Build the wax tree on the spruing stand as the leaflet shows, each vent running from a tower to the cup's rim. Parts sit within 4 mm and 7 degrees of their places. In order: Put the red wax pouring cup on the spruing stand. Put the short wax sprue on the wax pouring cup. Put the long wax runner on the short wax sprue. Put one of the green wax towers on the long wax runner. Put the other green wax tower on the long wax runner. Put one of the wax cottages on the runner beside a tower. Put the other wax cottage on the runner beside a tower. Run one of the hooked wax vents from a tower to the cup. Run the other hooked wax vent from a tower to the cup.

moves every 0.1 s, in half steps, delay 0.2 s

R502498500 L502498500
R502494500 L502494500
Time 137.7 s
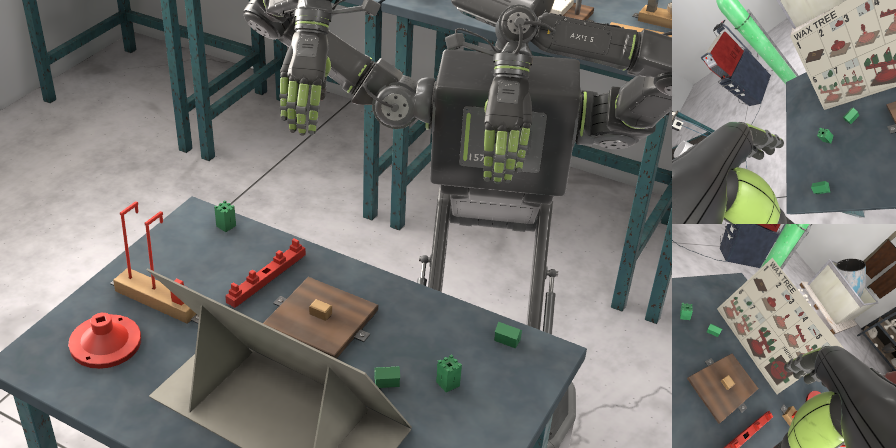C538 R490741642500600500481500402096t515488623i521606624m504606625r487607622l472604602e468732725 L568747616499600500519500598096t515512623i521394624m504394625r487393622l472396602e648714631

R502482500e500486500 L502484500e498484500
R504468501e498470500 L504470501e500468500
R504456499e500458500 L504456499e500458500
R502448498e504452499 L502448498e498456502
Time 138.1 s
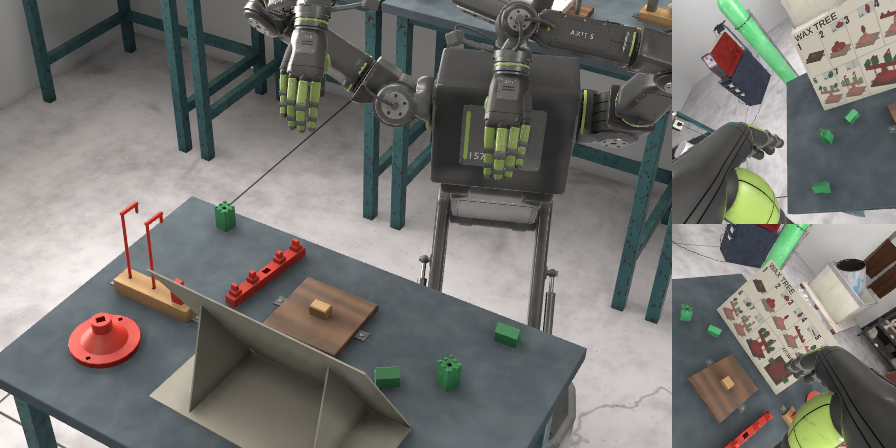C538 R490737642500600500481500402096t515488623i521606624m504606625r487607622l472604602e468728725 L568743616499600500519500598096t515512623i521394624m504394625r487393622l472396602e648710631

R502446500e504454499 L502448500e496456501
R502454500e500458500 L502454500e498458502
R502458500e498462500 L502458500e498458500
R504458501e498462500 L502460500e500458500
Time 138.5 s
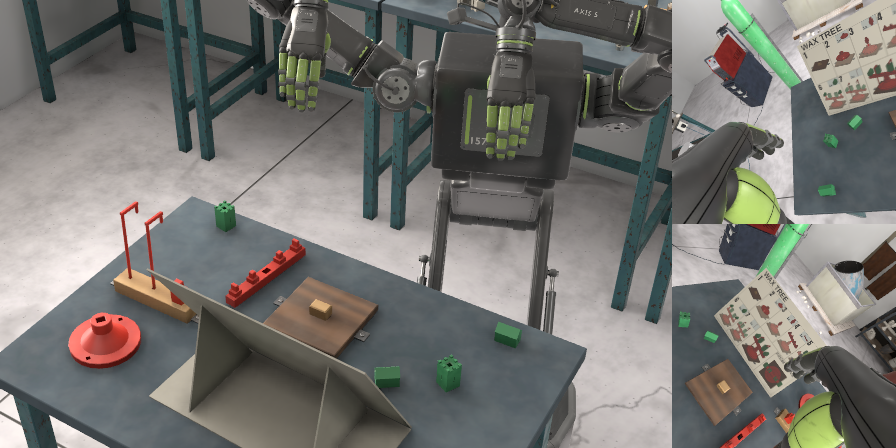C538 R490726641500600500481500402096t515488623i521606624m504606625r487607622l472604602e469718725 L568732616499600500519500598096t515512623i521394624m504394625r487393622l472396602e648701631

R504456501e500460500 L502458500e500458500
R502460500e500462502 L504458501e500460500
R502460500e498462502 L504460501e498460500
R504458501e498460500 L504458501e498458500
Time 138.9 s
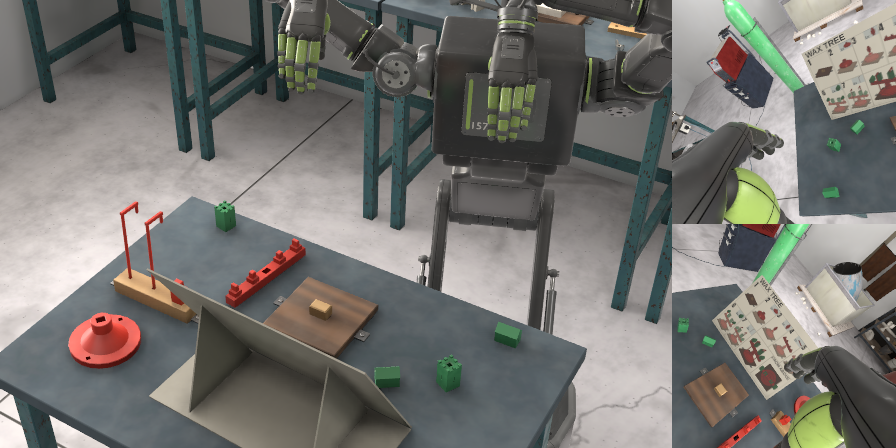C538 R490717641500600500481500402096t515488623i521606624m504606625r487607622l472604602e469709725 L568723616499600500519500598096t515512623i521394624m504394625r487393622l472396602e648692632

R504460501e498462500 L502460500e498458498
R504470501e494470501 L502470502e501462496
R502484502 Le500478498
L504496501
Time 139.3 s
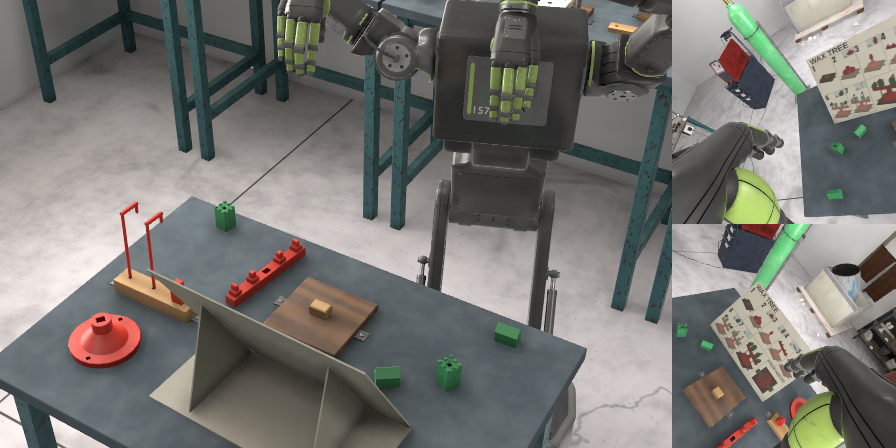C538 R490710641500600500482500402096t515488623i521606624m504606625r487607622l472604602e468701725 L568716616499600500519500598096t515512623i521394624m504394625r487393622l472396602e648683631

hold
hold
hold
hold
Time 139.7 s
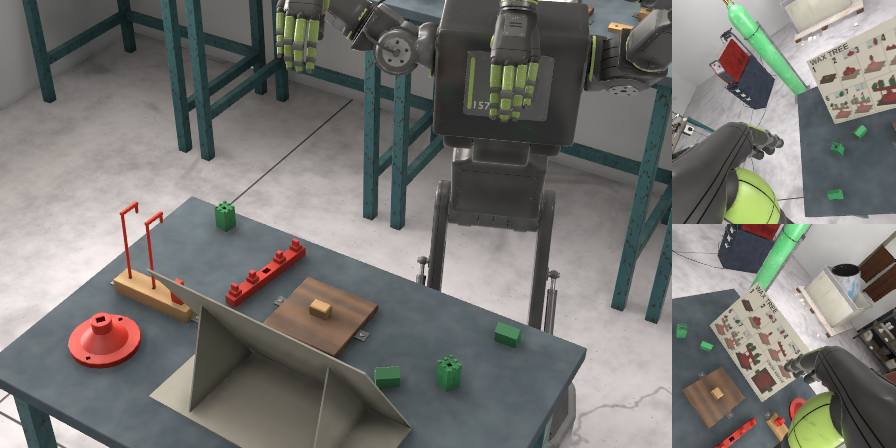C538 R490710641500600500481500402096t515488623i521606624m504606625r487607622l472604602e468701725 L568716616499600500519500598096t515512623i521394624m504394625r487393622l472396602e649682631

R504498501 B500496498
B500487495
B500477491
B500467486
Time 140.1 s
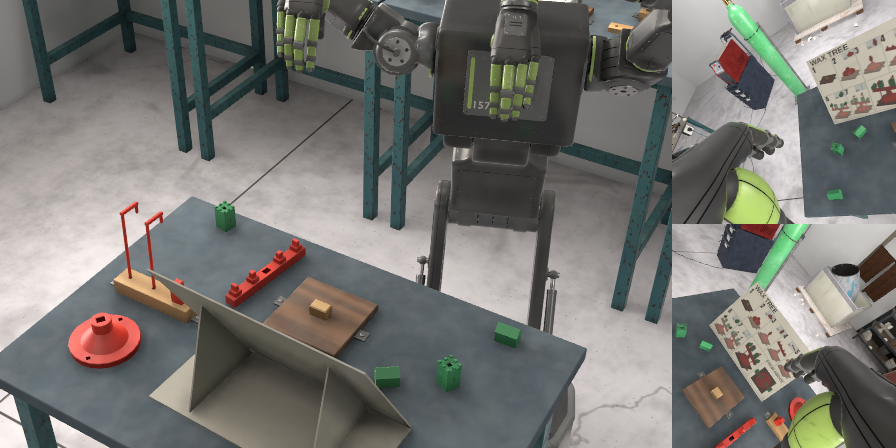C538 R488709643499600500481500402096t515488623i521606624m504606625r487607622l472604602e466701726 L565716616499600500520500598096t515512623i521394624m504394625r487393622l472396602e646682631

B499458483
B499452480
B499448479
B499447478
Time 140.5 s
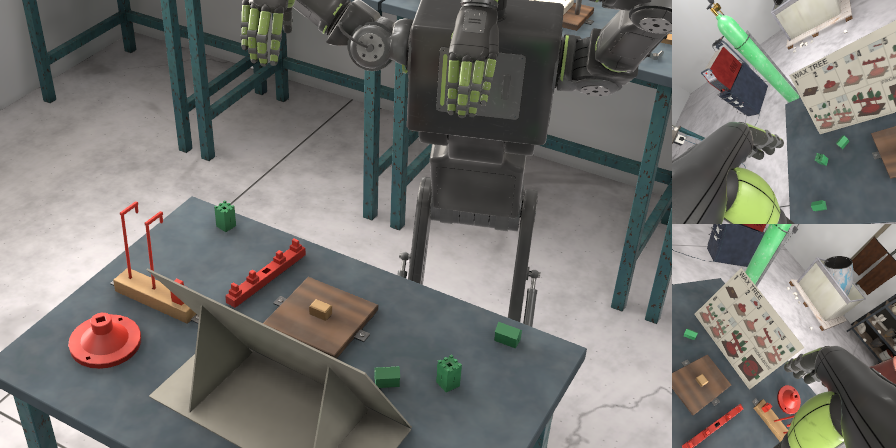C538 R468710651500600500476500403096t515488623i521606624m504606625r487607622l472604602e450701735 L544716621499600500524500597096t515512623i521394624m504394625r487393622l472396602e625682632

R506496501 B499447478
B499450479
B499454481
B499461484
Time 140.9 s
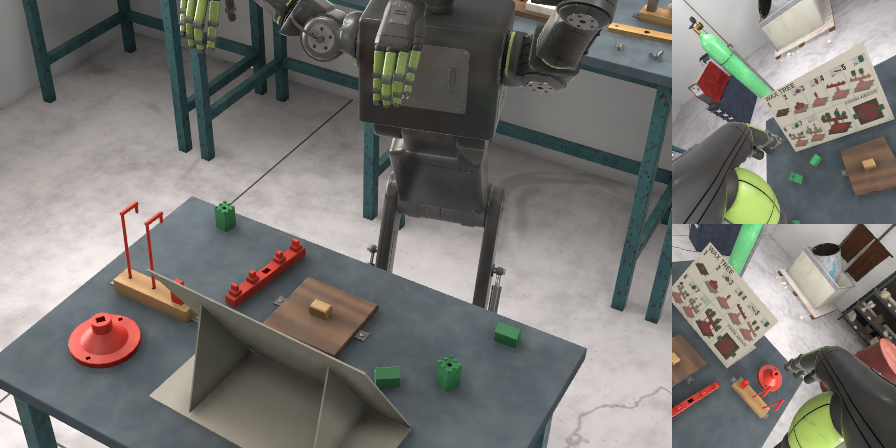C538 R442710664500600500470500405096t515488623i521606624m504606625r487607622l472604602e431701749 L516716629500600500531500595096t515512623i521394624m504394625r487393622l472396602e599682634

B499469488
B500479492
B500490496
hold
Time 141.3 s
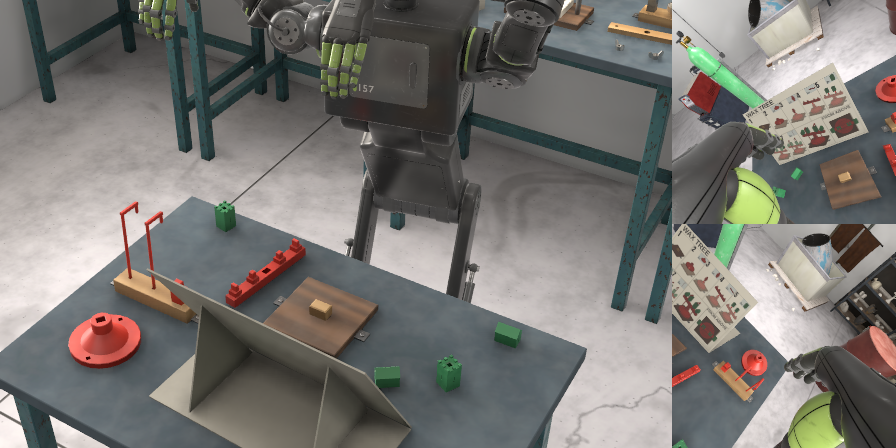C538 R426710673500600500466500406096t515488623i521606624m504606625r487607622l472604602e419700758 L499716636500600500534500594096t515512623i521394624m504394625r487393622l472396602e583683637

hold
hold
hold
hold
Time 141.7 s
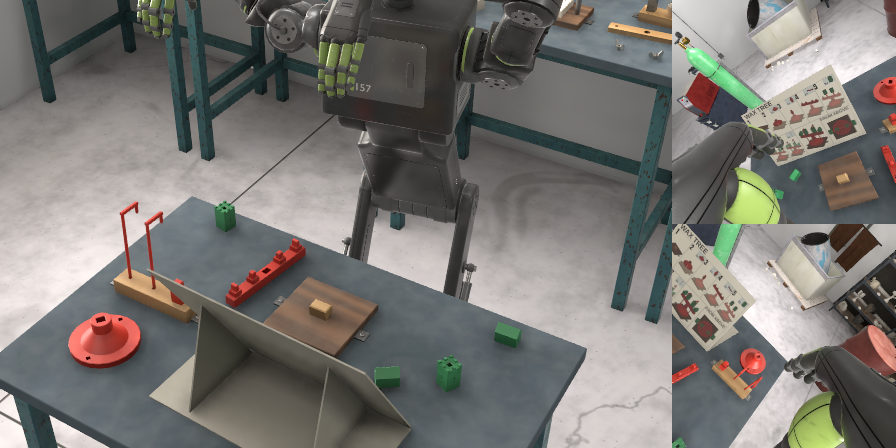C538 R429709672499600500466500406096t515488623i521606624m504606625r487607622l472604602e419700758 L501716635499600501534500594096t515512623i521394624m504394625r487393622l472396602e583683637

hold
hold
hold
R508496500 L508498500
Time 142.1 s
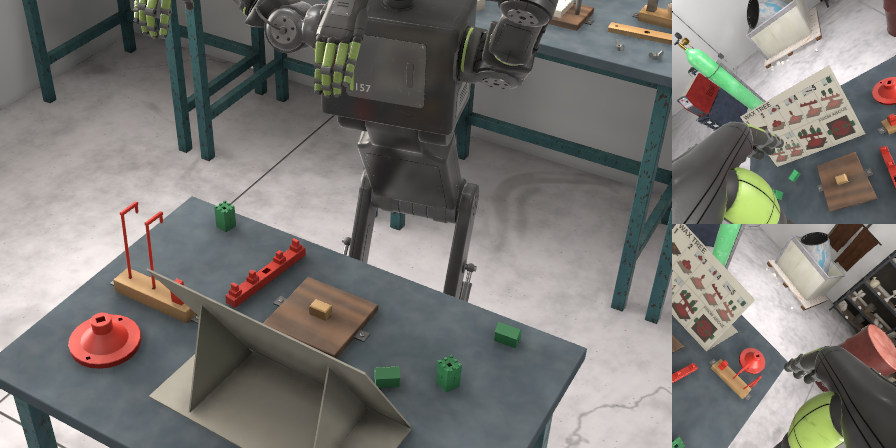C538 R426710673500600500466500406096t515488623i521606624m504606625r487607622l472604602e418701759 L499716635500600500534500594096t515512623i521394624m504394625r487393622l472396602e582682637

R504498501500500500500
R504498501497502495500
R508498502494504489500
R512498500494506480500e498508508
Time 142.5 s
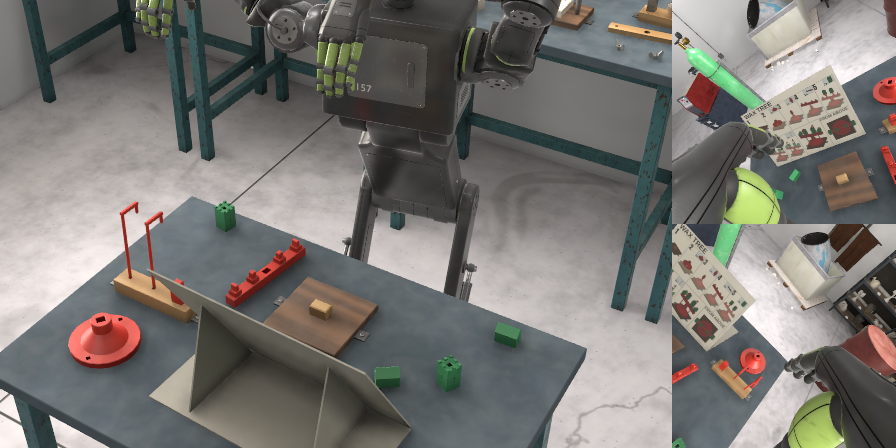C538 R428710673502600498465499406096t515488623i521606624m504606625r487607622l472604602e418701759 L500716635499600500534500594096t515512623i521394624m504394625r487393622l472396602e582682637

R519496498491508474500e502508513
R525492497488512465500e499514514
R531490496486514457500e495522515
R533486496486514448500e495526517
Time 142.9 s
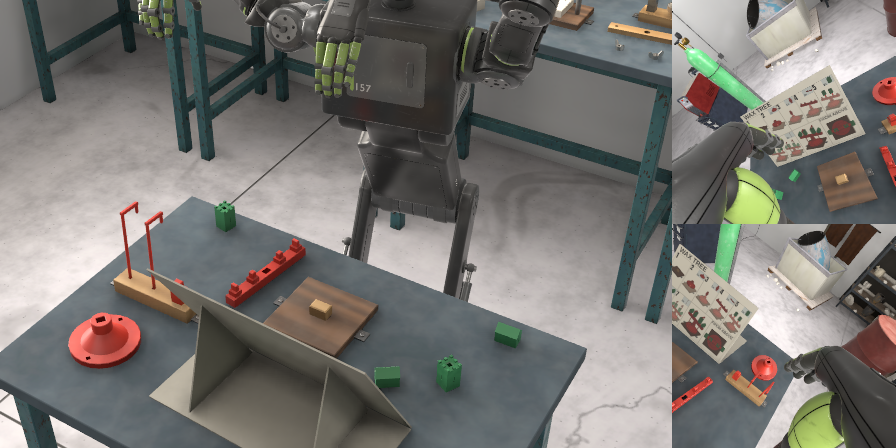C538 R432709671524596490458501409096t515488623i521606624m504606625r487607622l472604602e418703761 L500716635500600500534500594096t515512623i521394624m504394625r487393622l472396602e582683637

R536480495485516440500e494528519 L502498502
R540472494483516429500e493532517
R546464493485512422500e490538518
R551454492486508416500e489540514
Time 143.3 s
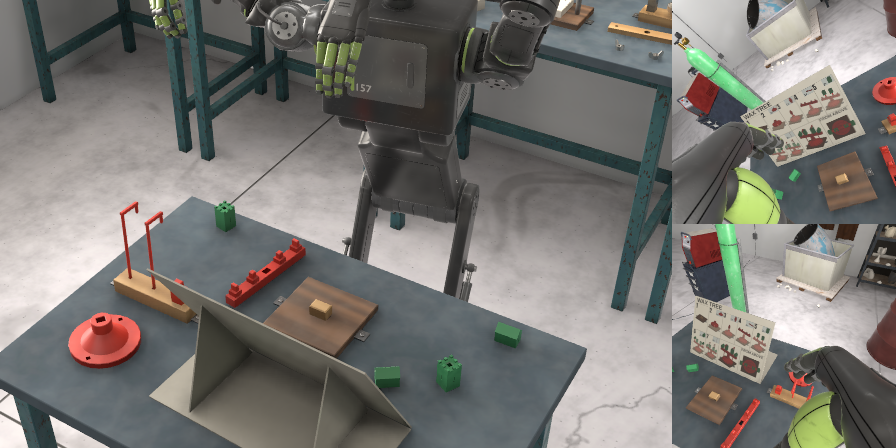C538 R440705670559578477452510413096t515488623i521606624m504606625r487607622l472604602e417709765 L499716635499600500534500594096t515512623i521394624m504394625r487393622l472396602e582682637

R553448492487502412500e487544512
R554444492487496408500e485548505
R552440494487492408500e484548501
R546442493489488412500e481548494
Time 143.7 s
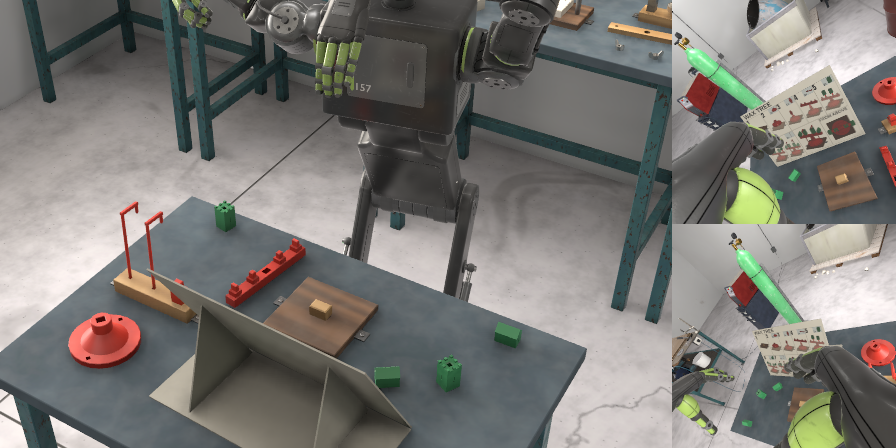C538 R452692667593523470464531412096t515488623i521606624m504606625r487607622l472604602e414718767 L499716635500600500534500594096t515512623i521394624m504394625r487393622l472396602e582683637

R538448491492488415500e480544486
R527458485498490416500e481542484
R514468478504494415500e481540480
R498480471512498417500e483536480
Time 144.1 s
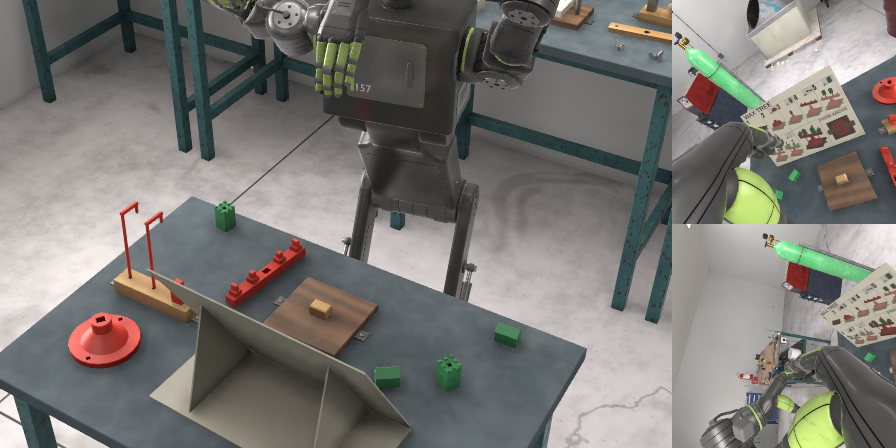C538 R460678665586453478499540408096t515488623i521606624m504606625r487607622l472604602e410727765 L499716635500600500534500594096t515512623i521394624m504394625r487393622l472396602e582683637

R479492461521502414500
R461506448534504411500
R439524435545506403500
R417542427557506395500
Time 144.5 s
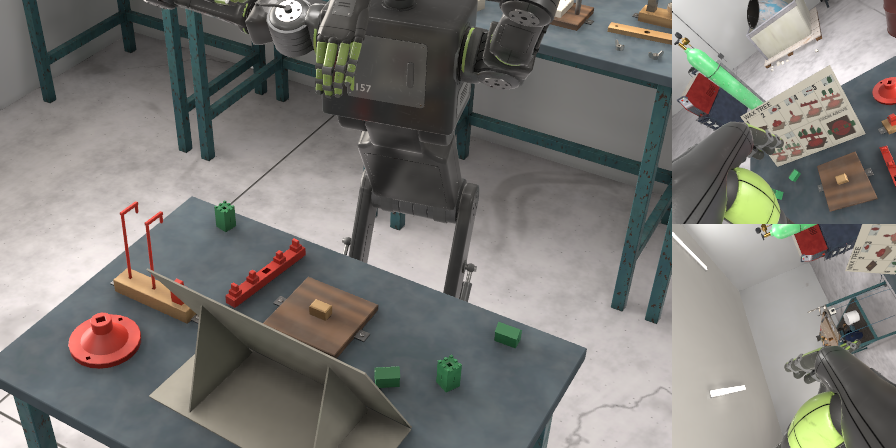C538 R452676654539416463527549417096t515488623i521606624m504606625r487607622l472604602e406735759 L499716635500600500534500594096t515512623i521394624m504394625r487393622l472396602e582682637

R401560424563506384500
R390580426565508376500
R396592437563510374500
R414600451561512377500
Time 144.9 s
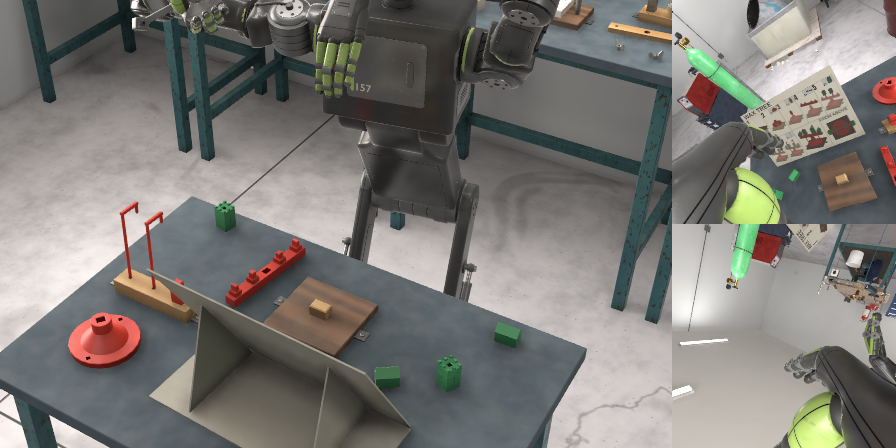C538 R427692637467440427566541437096t515488623i521606624m504606625r487607622l472604602e404738753 L499716635500600500534500594096t515512623i521394624m504394625r487393622l472396602e582682637

R437604465558514381500e492498470 Le498500502
R461604482557516387500e495490475
R475612493563522376500e495482473
R493608505566526380500e496478471 Le498498498
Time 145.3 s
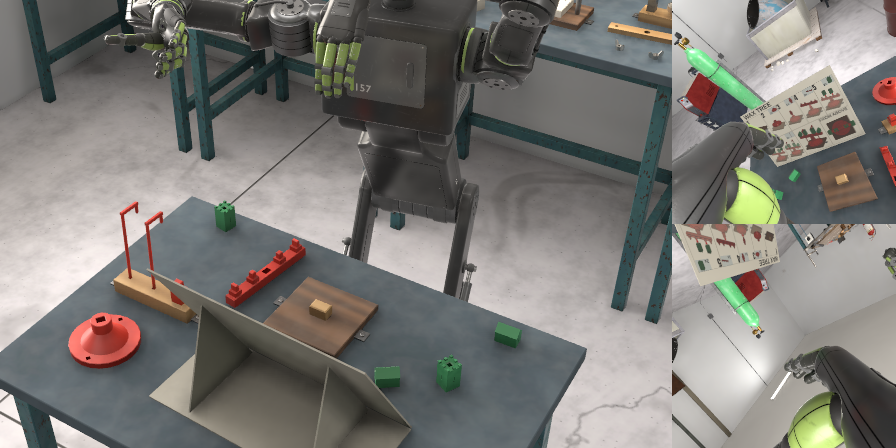C538 R413716630439512422579504439096t515488623i521606624m504606625r487607622l472604602e402739746 L499716635500600500534500594096t515512623i521394624m504394625r487393622l472396602e582682637

R511582516557526405500e498478477
R522558525548526422500e498482477
R525540527544528433500e500476480
R527526528540526443500e500476480
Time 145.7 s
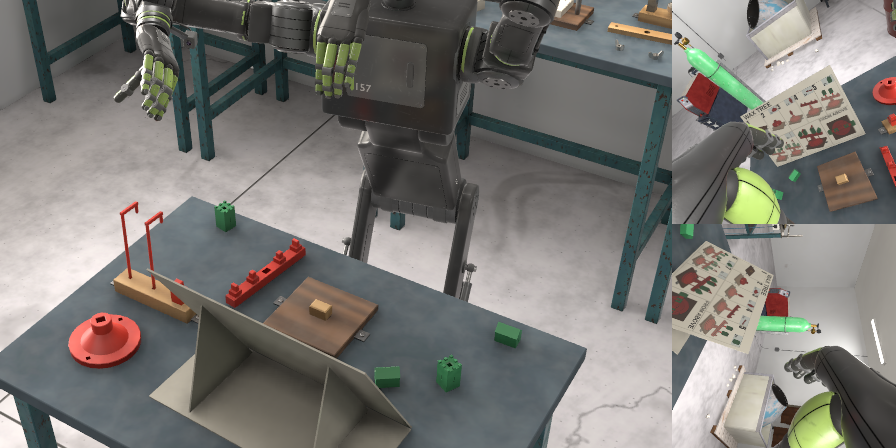C538 R415734634455573448562483423096t515488623i521606624m504606625r487607622l472604602e401735741 L499716635500600501534500594096t515512623i521394624m504394625r487393622l472396602e582683637

R525514527536526452500e501476486
R524510525532526459500e501480486
R520502522527524467500e502478488
R519500520524522472500e502482490
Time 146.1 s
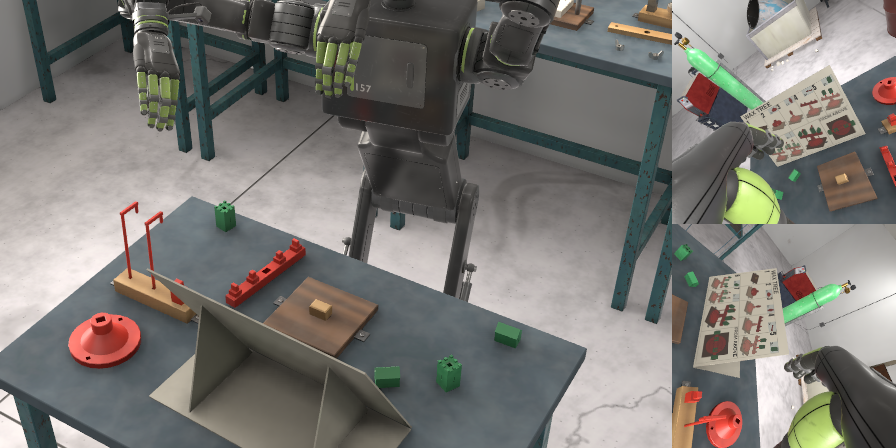C538 R421740640480595478539487409096t515488623i521606624m504606625r487607622l472604602e401729737 L499716635500600500534500594096t515512623i521394624m504394625r487393622l472396602e582682637

R515496519520520480500e502484490
R513496517518516483500e502488492
R510494512513514486500e503486496
R509494508510510492500
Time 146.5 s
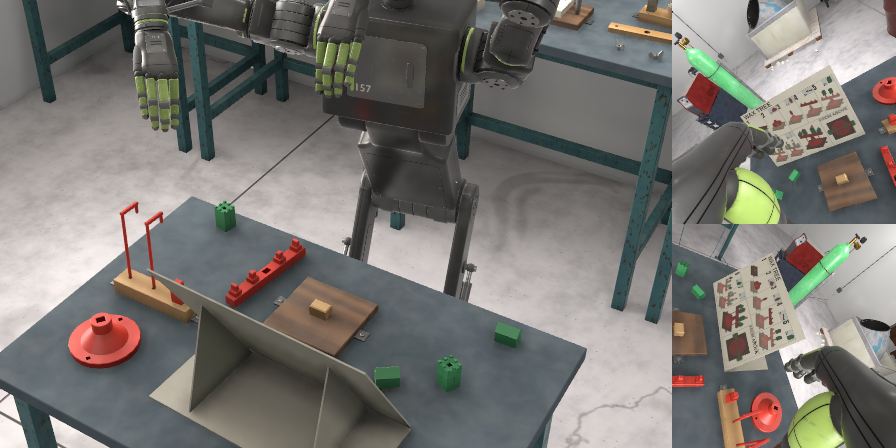C538 R424740645496600495523496403096t515488623i521606624m504606625r487607622l472604602e401726736 L499716635500600500534500594096t515512623i521394624m504394625r487393622l472396602e582682637

R507494505505506495500
hold
hold
hold
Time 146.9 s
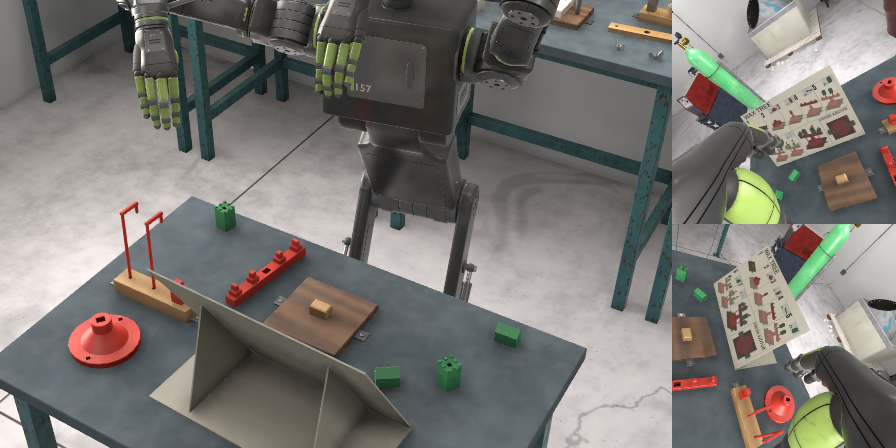C538 R425740646500600500517500402096t515488623i521606624m504606625r487607622l472604602e402725735 L499716635500600500534500594096t515512623i521394624m504394625r487393622l472396602e582682637

hold
R504498503
R506496503
hold
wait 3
